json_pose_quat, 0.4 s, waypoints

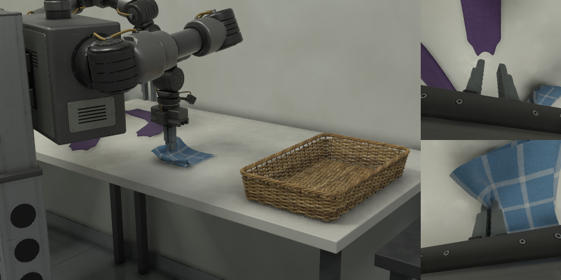R 394 74 33, 0 0 -100, 34 -94 0, 4. L 458 313 134, 0 0 -100, 44 -90 0, 22. Base. Camera -506 -1505 590, 53 80 -29, 83 -56 -2
{"right": {"position": [0.394, 0.074, 0.033], "rotation": [0.001, -0.985, -0.172, 0.000], "gripper": 0.004}, "left": {"position": [0.458, 0.313, 0.134], "rotation": [0.000, 0.974, 0.225, 0.000], "gripper": 0.022}, "base": [0.000, 0.000, 0.000]}

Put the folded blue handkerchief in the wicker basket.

{"right": {"position": [0.403, 0.039, 0.175], "gripper": 0.005}, "left": {"position": [0.458, 0.313, 0.133]}}
